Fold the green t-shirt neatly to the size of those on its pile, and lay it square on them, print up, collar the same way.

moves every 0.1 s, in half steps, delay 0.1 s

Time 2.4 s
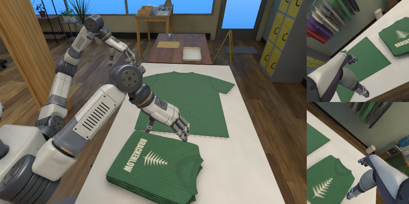C537 R507605351500600500599500485096t515488623i521606624m504606625r487607622l472604602e428595305 L457598463500600500401500515096t515512623i521394624m504394625r487393622l472396602e377608478

hold
B500503501
B500512504
B500525509
B501538513
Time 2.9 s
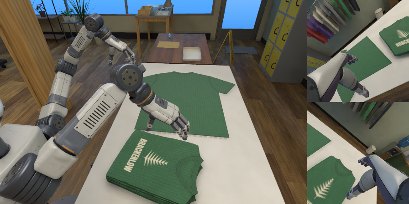C537 R507605354500600501599500486096t515488623i521606624m504606625r487607622l472604602e428595307 L457598466500600501401500515096t515512623i521394624m504394625r487393622l472396602e377608480

B501548517
B501556520
B503561522
B504564523
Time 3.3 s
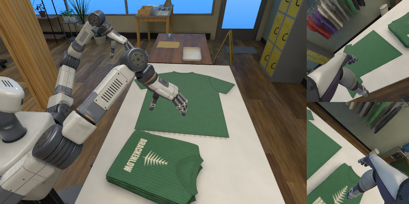C537 R510605385500600500600500491096t515488623i521606624m504606625r487607622l472604602e433595330 L454598493500600500400500509096t515512623i521394624m504394625r487393622l472396602e373608500

B505565523
B506564523
B507560521
B507552519
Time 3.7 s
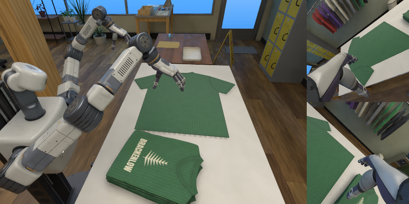C537 R514605423500600500600500498096t515488623i521606624m504606625r487607622l472604602e440595363 L450599527500600500400500502096t515512623i521394624m504394625r487393622l472396602e369608528

B506544516
B505533512
B504521508
B502509503
